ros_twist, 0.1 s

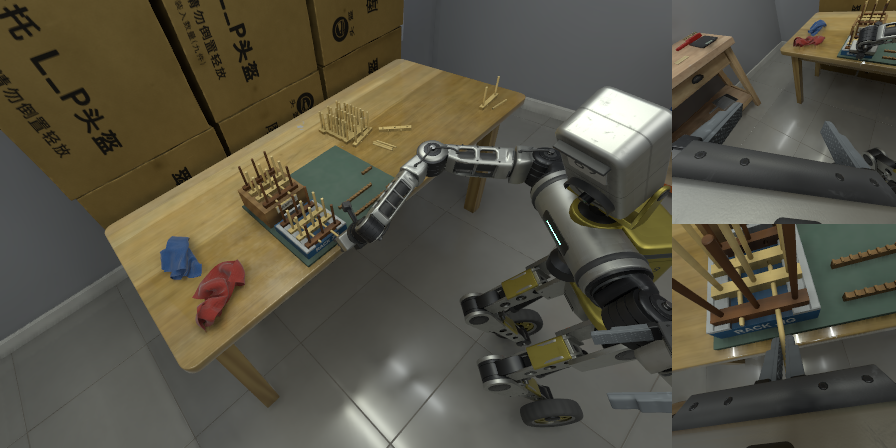R 627 -196 53, 44 -50 -75, -74 -67 0, 6. L 204 336 347, 85 -16 -50, -37 -86 -36, 110. Base. Camera 535 516 912, 10 -67 -74, -99 1 -13

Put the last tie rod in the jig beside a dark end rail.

right_twist: {linear: {x: 0.074, y: -0.078, z: 0.000}, angular: {x: 0.00, y: 0.00, z: 0.00}}
right_gripper: {position: 0.000}
left_twist: {linear: {x: 0.000, y: 0.000, z: 0.000}, angular: {x: 0.00, y: 0.00, z: 0.00}}
left_gripper: {position: 0.110}
cmd_vel: {linear: {x: 0.000, y: 0.000}, angular: {z: 0.00}}
